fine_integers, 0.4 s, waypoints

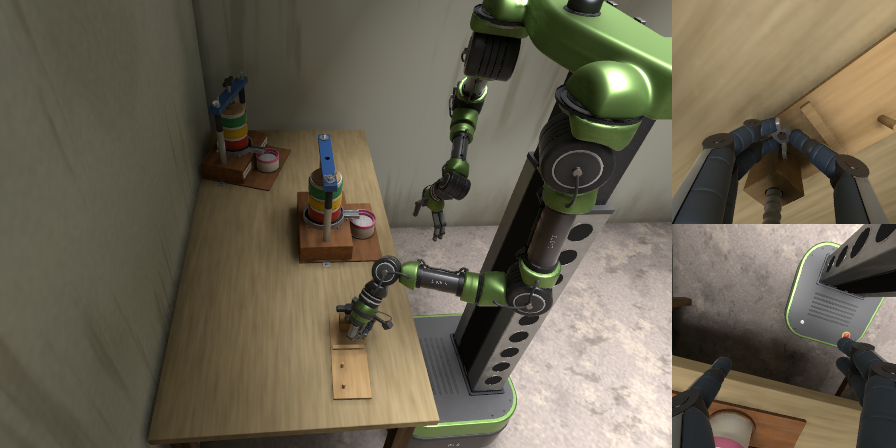R 120 -250 74, 0 0 -100, -38 93 0, 115, tips 0 -67 145, 12 65 147, -12 65 147. L 410 148 27, 4 -4 -100, 71 70 0, 9, tips 0 14 145, 12 -13 146, -12 -12 147. Base. Camera 612 874 1135, -11 -73 -68, -99 10 6
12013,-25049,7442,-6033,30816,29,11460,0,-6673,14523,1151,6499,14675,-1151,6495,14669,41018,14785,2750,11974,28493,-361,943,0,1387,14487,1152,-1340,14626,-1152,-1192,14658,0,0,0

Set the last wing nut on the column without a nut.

12030,-25054,7439,-6034,30822,36,11533,0,-6655,14528,1152,6531,14668,-1152,6533,14660,37226,15672,6772,13112,27981,-651,0,0,449,14102,1151,-587,14305,-1152,-445,14351,-12,15,5
